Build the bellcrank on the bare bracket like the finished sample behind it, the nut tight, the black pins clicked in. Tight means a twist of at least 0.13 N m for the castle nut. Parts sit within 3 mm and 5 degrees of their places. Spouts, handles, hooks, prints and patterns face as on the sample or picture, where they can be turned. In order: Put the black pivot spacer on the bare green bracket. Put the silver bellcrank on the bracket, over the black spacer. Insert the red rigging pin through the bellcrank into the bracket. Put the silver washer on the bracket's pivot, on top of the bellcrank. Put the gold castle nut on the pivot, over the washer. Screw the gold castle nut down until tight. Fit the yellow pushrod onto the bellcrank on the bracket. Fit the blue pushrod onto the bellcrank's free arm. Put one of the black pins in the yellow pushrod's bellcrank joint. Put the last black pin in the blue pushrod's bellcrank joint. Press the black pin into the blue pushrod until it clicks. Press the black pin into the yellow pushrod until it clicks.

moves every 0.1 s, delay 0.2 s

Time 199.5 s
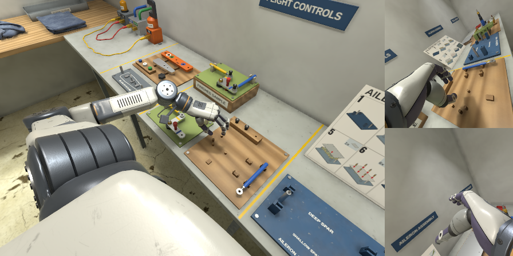C550 R650519220559526577580464451096t515488623i521606624m504606625r487607622l472604602e608591159 L523627351545588485415547524034t515478624i524429625m506429625r490460566l479461559e409591327 E549550

L534505465500520498500
L533505465500520499500
L534508464500520499500
L533511465500519499500
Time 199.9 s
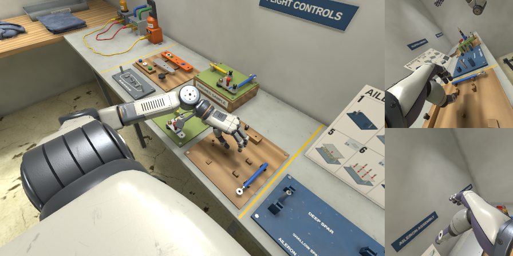C550 R650519220559526577580464451096t515488623i521606624m504606625r487607622l472604602e608591159 L537628335541587472427549547034t515478624i524429625m506429625r490460566l479461559e423598334 E549550

L530515468500516499500e542520503
L525517473500512499500
L516518483500507500500
L507516492
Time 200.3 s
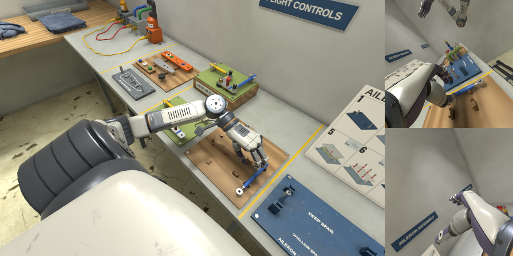C550 R650519220559526577580464451096t515488623i521606624m504606625r487607622l472604602e607591159 L549633321533587463441550564034t515478624i524429625m506429625r490460566l479461559e441608337 E549550

L501510498
hold
hold
L500500501
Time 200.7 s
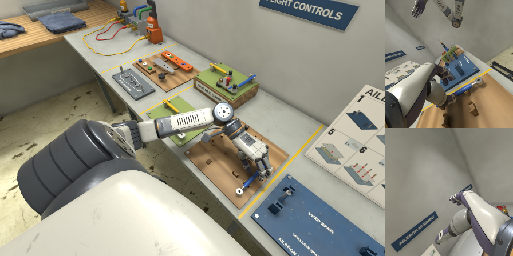C550 R650519220559526577580464451096t515488623i521606624m504606625r487607622l472604602e608591159 L552638318532587462444550566034t515478624i524429625m506429625r490460566l479461559e447612335 E549550

hold
L501503501t500495500i500504500m501504500
L501508501500499499500
L502512501m500504500
L501514501t500496500i500504500m500504500
L501512500t500496500i500504500m500504500
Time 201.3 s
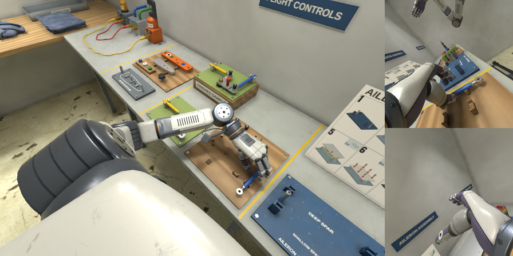C550 R650519220559526577580464451096t515488623i521606624m504606625r487607622l472604602e608591159 L552639318532587462444550566031t515476624i524431625m506430625r490460566l479461559e447612335 E549550

L500510500i500504500m500504500
L500507500t500496500i500504500m500504500
Lt499496500i500504500m500504500
Li500504500m500504500
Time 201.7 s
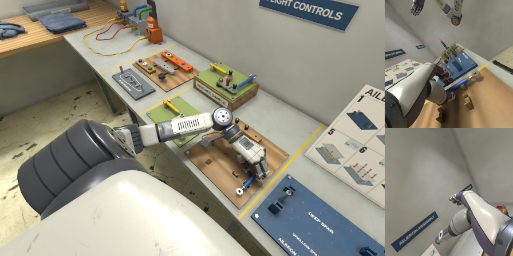C550 R650519220559526577580464451096t515488623i521606624m504606625r487607622l472604602e608591159 L553645319533586462443550565019t516470624i524436625m507436625r490460566l479461559e448614333 E549550

Lt500496500i500504500m500505500
Lt500496500i500504500m500505500
Lt500498500i499501500m500501500
Lt501491497i499503499m499503498r500500499l500499499
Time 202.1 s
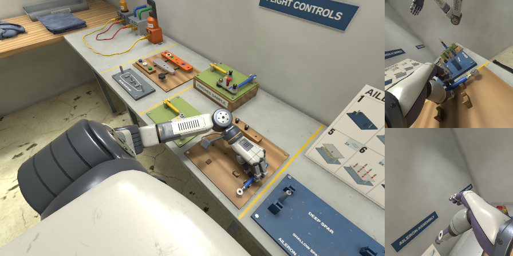C550 R650519220559526577580464451096t515488623i521606624m504606625r487607622l472604602e608591159 L553646319533586462443550565011t515467625i524441626m507441626r490460566l479461559e448614333 E549550

Lt502485494i498506497m499506496r500500497l501500497
Lt502483494i499508497m499508496
Lt501483494i499509497m500508496r500500497l501499497
Lm500508497r500500497l501499497
L500498500
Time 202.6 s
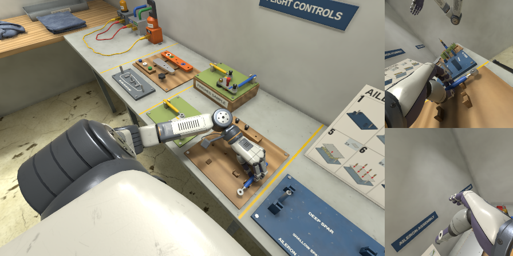C550 R650519220559526577580464451096t515488623i521606624m504606625r487607622l472604602e608591159 L552646319533587462443550565009t515465624i524441625m506441625r490460563l479461557e448614333 E549550

L500492500r500500497l500500498
L499485502
L492481509r500499497l500500498
L484481519
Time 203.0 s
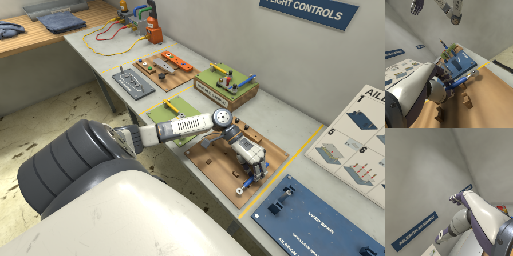C550 R650519220559526577580464451096t515488623i521606624m504606625r487607622l472604602e608591159 L552645319533587462443550565009t515465624i524442625m507441625r490460561l479460554e448614333 E549550

L473485531
L467489539r500499498l500499499
L463493543
L463495544e482481508
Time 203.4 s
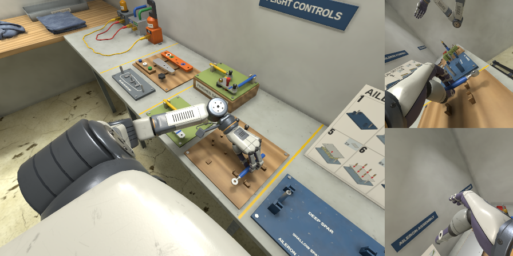C550 R650519220559526577580464451096t515488623i521606624m504606625r487607622l472604602e607591159 L548638324533587462443550565009t515465624i524442625m507441625r490459558l479460552e443609336 E549550

L462497545r499499499l500499499e484481508
L463498545e488483508
L462499544
L463500543
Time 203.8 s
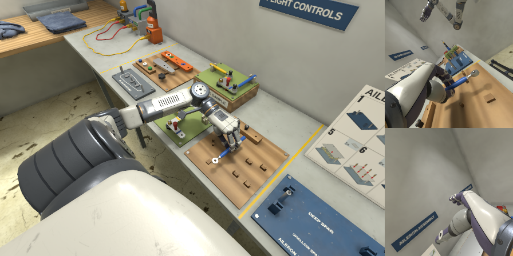C550 R650519220559526577580464451096t515488623i521606624m504606625r487607622l472604602e608591159 L532635343533586462443550565009t515465624i524442625m507441625r490458556l478459551e436602339 E549550

L463501544
L464502544
L467504540
L471506534
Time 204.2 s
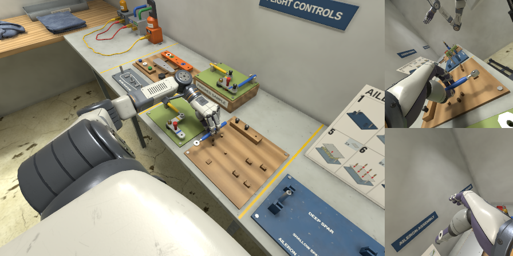C550 R650519220559526577580464451096t515488623i521606624m504606625r487607622l472604602e608591159 L517635361533586462443551565009t515465624i524442625m507441625r490458556l478458551e433597342 E549550

L480508524
L490510513
L497508504
hold
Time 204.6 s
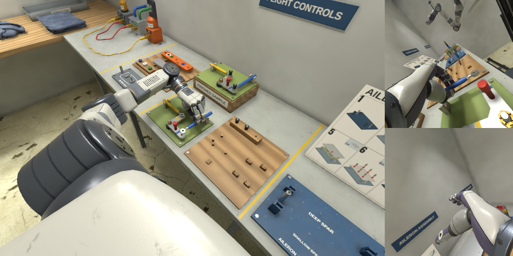C550 R650519220559526577580464451096t515488623i521606624m504606625r487607622l472604602e608591159 L505637375534586462444551565009t515465624i524442625m507441625r490458556l478458551e437595345 E549550

L500500500
hold
hold
hold
hold
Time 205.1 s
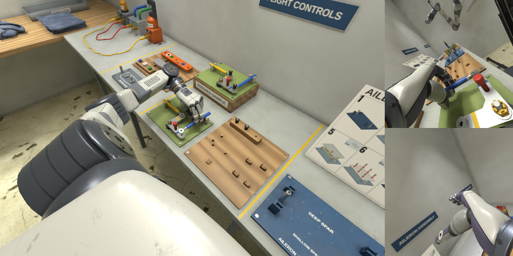C550 R650519220559526577580464451096t515488623i521606624m504606625r487607622l472604602e608591159 L504639377533586462443550565009t515465624i524442625m507441625r490458556l478458551e438596345 E549550

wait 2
L500501500498500498500
L500503501495499496500
L499504501493499495500t503484495i498508497m499509496r500499500
L499505501493499495500
L499506501495499497500
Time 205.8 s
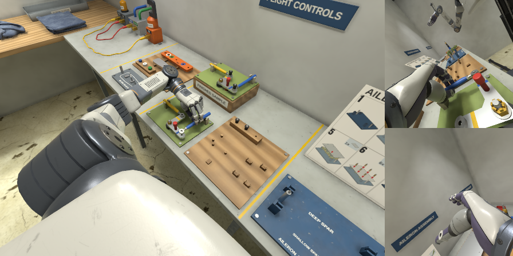C550 R650519220559526577580464451096t515488623i521606624m504606625r487607622l472604602e608591159 L504639377535584460444554564009t515465624i524442625m507441625r490458556l478458551e440596345 E549550

L500508500497499498500
L500508500
L500508500
L500505501
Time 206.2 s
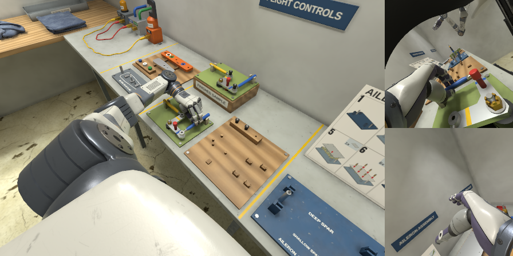C550 R650519220559526577580464451096t515488623i521606624m504606625r487607622l472604602e608591159 L504642377540579454447561558009t515466624i524442625m506442625r490457556l478458551e443599345 E549550

hold
hold
hold
L499500500t501491498i499504499m500504499
L499499500t501500500i500501500m500501500
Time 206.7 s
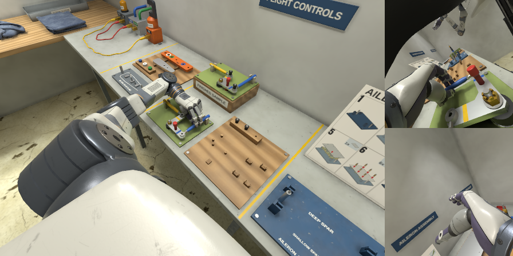C550 R650519220559526577580464451096t515488623i521606624m504606625r487607622l472604602e608591159 L504643377540579454447561558009t515466624i524442625m506442625r490457556l478458551e445599345 E549550

Lt500502500i500498500m500498500
L500498500t500504500i500496500m500496500
L501492500t500509500i500489500m500489500r500501502l500501501e495495502
L501486500500499501500t500513500i500487500m500486500r500503503l501503503
L504481500501495503500t500510500m500490500r500502506l501502505
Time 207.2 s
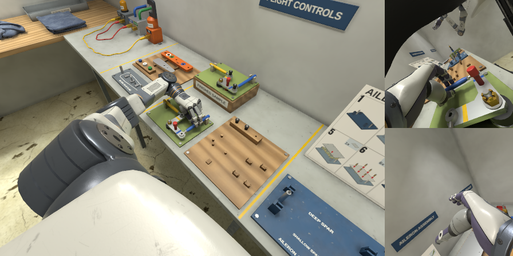C550 R650519220559526577580464451096t515488623i521606624m504606625r487607622l472604602e608591159 L504643377540579454446561558014t515468625i524440625m506440625r490457556l478458551e445599345 E549550

L508480500502491506500t500505500r500501504
L514481499503487508500
L520484500504485510500r500500502l500499503
L524487500504484510500r500500502
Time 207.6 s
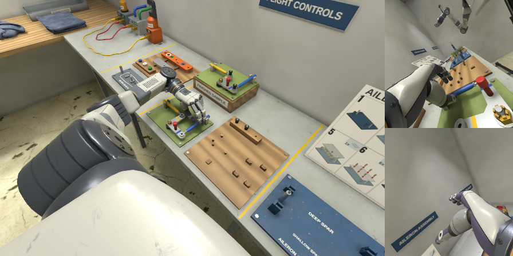C550 R650519220559526577580464451096t515488623i521606624m504606625r487607622l472604602e608591159 L505637377539582458440558556038t515480625i524427625m506427625r490459561l479461555e438596345 E549550

L526490501504483510500r500500502l500500503
L527492501504483510500r500500502
L527494501504483510500r500500502
L527496501504483510500r500500502
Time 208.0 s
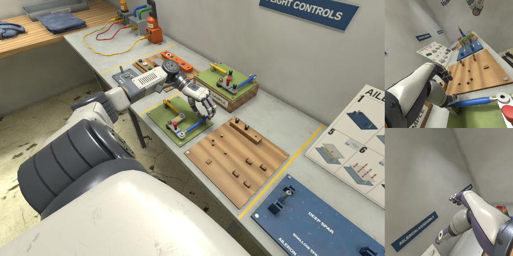C550 R650519220559526577580464451096t515488623i521606624m504606625r487607622l472604602e608591159 L514631377535589470422545544038t515480625i524427625m506427626r490459563l478460558e430592343 E549550

L527497501504483510500e499487507
L528497501504483511500e503488508
L527498501504484511500e507492508
L527500501504484510500e512496508
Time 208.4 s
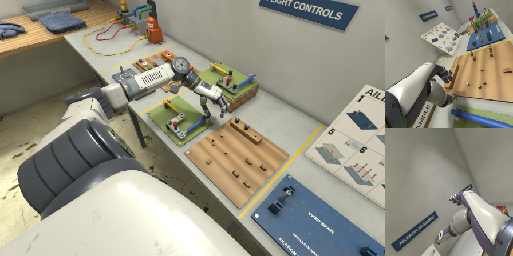C550 R650519220559526577580464451096t515488623i521606624m504606625r487607622l472604602e608591159 L525630378526595483408530525038t515480625i524427625m506427626r490460566l478461559e428588345 E549550

L527502501503484510500
L528502501504483511500
L528503501504483511500
L526505501504485509500
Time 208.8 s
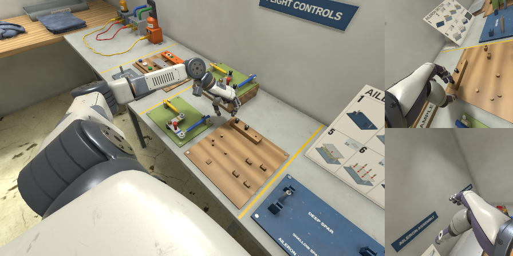C550 R650519220559526577580464451096t515488623i521606624m504606625r487607622l472604602e608591159 L534630379516598491402517508038t515480625i524427625m506427626r490460566l478461559e433586348 E549550

L522507501503487508500
L515510501502492505500
L508511501501496502500
L502509500
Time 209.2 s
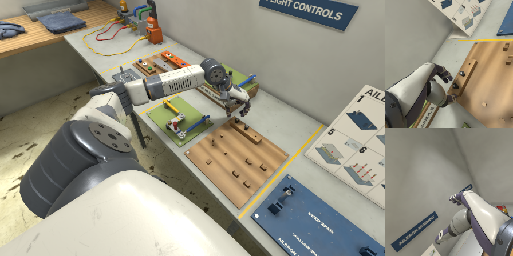C550 R650520220559526577580464451096t515488623i521606624m504606625r487607622l472604602e607591159 L545632379502600499401502485038t515480625i524427625m506427626r490460566l478461559e443589351 E549550

L501504500
hold
hold
hold
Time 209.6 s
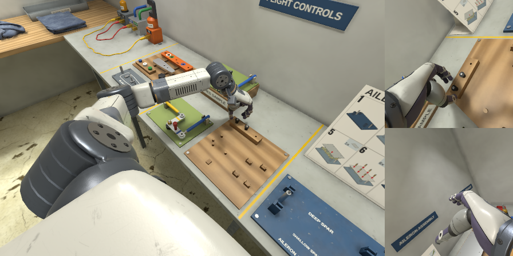C550 R650519220559526577580464451096t515488623i521606624m504606625r487607622l472604602e608591159 L547635380500600500402500481038t515480625i524427625m506427626r490460566l478461559e446591351 E549550

L500505500t500493500i500504501m500505500
L499511500
L500515500i500505500m500505500
L500513501t500494500i500507500m500506500
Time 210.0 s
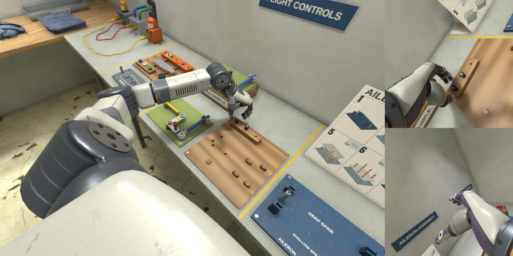C550 R650520220559526577580464451096t515488623i521606624m504606625r487607622l472604602e608591159 L548636380500600500402500481033t515477625i524429626m506429626r490459566l478461559e446591351 E549550

L500511500t500495500i500507500m500505500
L500508500t500495500i500506500m500506500
L500505500t500494500i500507500m500506500
Lt500495500i500507500m500506500
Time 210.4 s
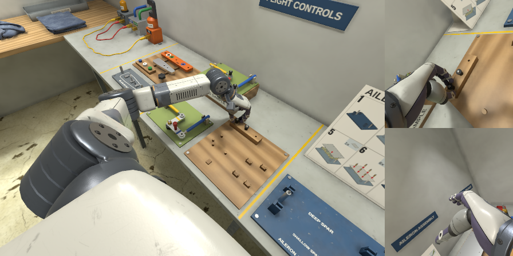C550 R650520220559526577580464451096t515488623i521606624m504606625r487607622l472604602e607591159 L547641380500600500402500481019t515470625i524436626m506436626r490459566l478461559e446593350 E549550

Lt500494500i500507500m500506500
Lt500494499i500508499m500506499
Lt500495499i499504499m500502499
Lt501488496i498506497m500505497r500500498l501500499
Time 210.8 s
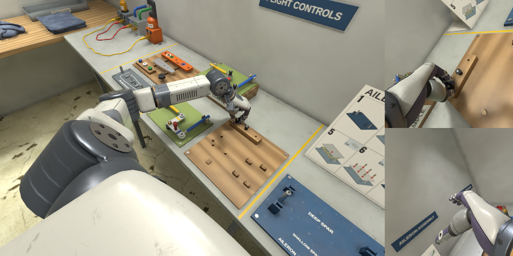C550 R650520220559526577580464451096t515488623i521606624m504606625r487607622l472604602e608591159 L548642380500600500402500481008t515466625i524443627m506442626r490459566l478461559e447593349 E549550

Lt502480492i497509496m499508495r500500497l501500497
L500501500t502478491i498510495m499510495
Lt502480492i498511496r500500497
Lt502482493r500500497l501500498
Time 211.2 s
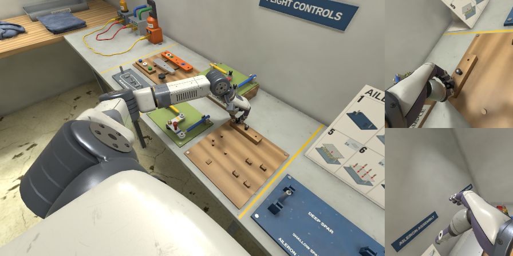C550 R650520220559526577580464451096t515488623i521606624m504606625r487607622l472604602e608591159 L548642380500600500402500481005t515464625i524444626m506443625r490460564l479461558e447593349 E549550

Ll501499498
Lr500500497l500499498
hold
L500497500i497509496r500499497l500500498
L500490500
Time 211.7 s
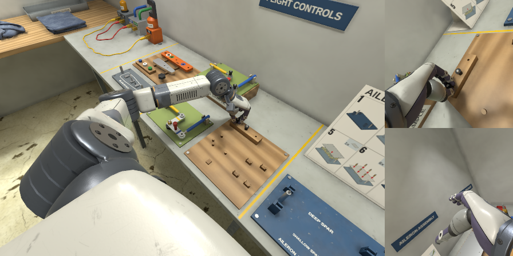C550 R650520220559526577580464451096t515488623i521606624m504606625r487607622l472604602e608591159 L548642380500600500402500481003t515462624i525445625m505443625r490460560l479460554e447594349 E549550

L500483500r500499498l500499498
L500479500
L494480501500499500500
L483481503500497500500t501482493r500499499l500499499
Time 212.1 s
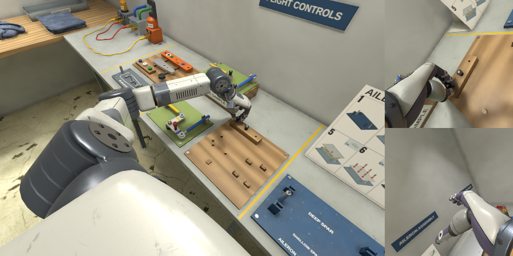C550 R650520220559526577580464451096t515488623i521606624m504606625r487607622l472604602e608591159 L547640380500600500402500481003t515462624i524445625m505443625r490459558l479460553e446592350 E549550

L468485505500495500500
L456488507500492500500
L448492508500491500500
L446495509500491500500
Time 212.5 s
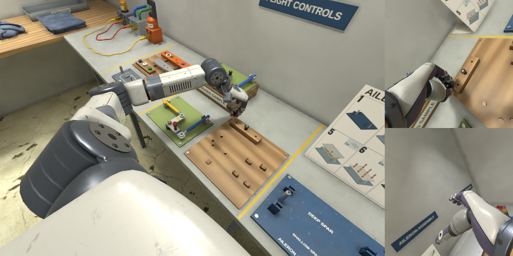C550 R650520220559526577580464451096t515488623i521606624m504606625r487607622l472604602e607591159 L541631381500600500403500478003t515462624i524445625m505443625r490458556l478458551e439587350 E549550

L445497510500491500500
L447499509500491500500
L447500509500490501500
L447501508499490501500e486426491
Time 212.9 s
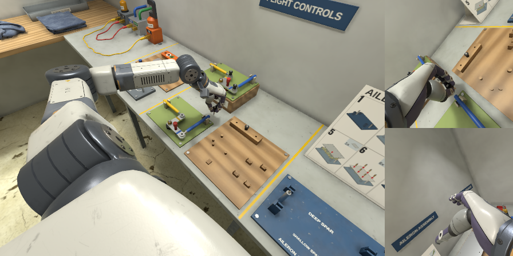C550 R650519220559526577580464451096t515488623i521606624m504606625r487607622l472604602e608591159 L523629384500600500406500467003t515462624i524445625m505443625r490458556l478458551e421570347 E549550

L450503508499491500500e493437490
L455505508500493500500
L466508507500495500500
L479511504
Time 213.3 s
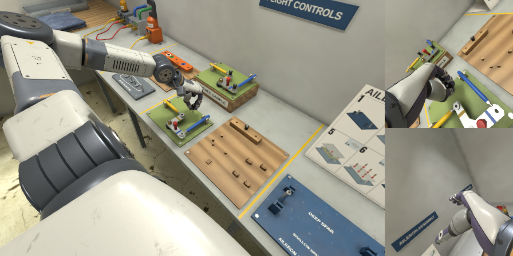C550 R650519220559526577580464451096t515488623i521606624m504606625r487607622l472604602e608591159 L499629388500600500412500453003t515462624i524445625m505443625r490458556l478458551e414541344 E549550

L491510502
Lt501483493m500511494r499499499
hold
hold
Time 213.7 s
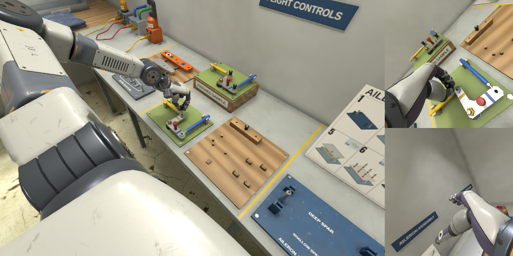C550 R650519220559526577580464451096t515488623i521606624m504606625r487607622l472604602e608591159 L489633390500600500414500449003t515462624i524445625m505443625r490458556l478458551e413536342 E549550

hold
hold
hold
hold
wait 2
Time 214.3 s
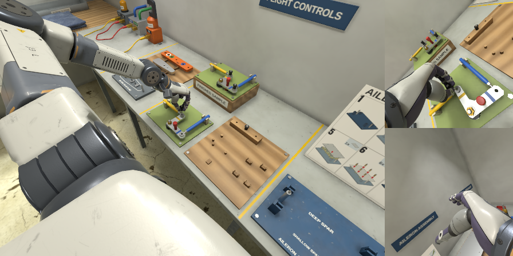C550 R650519220559526577580464451096t515488623i521606624m504606625r487607622l472604602e608591159 L489633390500600500414500449003t515462624i524446625m505443625r490457556l478458551e413536342 E549550

L499501500502499499500
L499501499504499498500
L499502498505500497500
L500503498
L500505498502500498500
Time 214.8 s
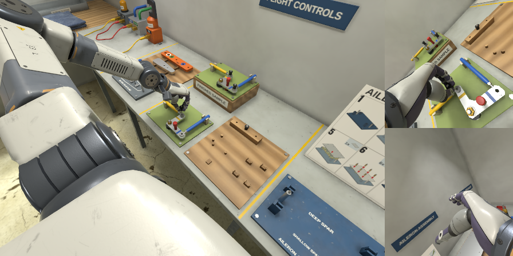C550 R650519220559526577580464451096t515488623i521606624m504606625r487607622l472604602e608591159 L489633390501600502414502449003t515462624i524446625m505443625r490457556l478458551e413535342 E549550

L500506499
L499507499
L499506500
L500506499
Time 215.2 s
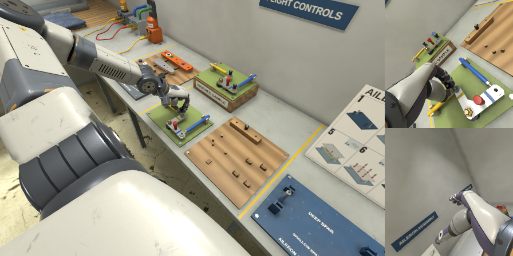C550 R650519220559526577580464451096t515488623i521606624m504606625r487607622l472604602e608591159 L488636389504600506414506449003t515462624i524446625m505443625r490457556l478458551e413535342 E549550

L500506500
L500508500
hold
L500505500
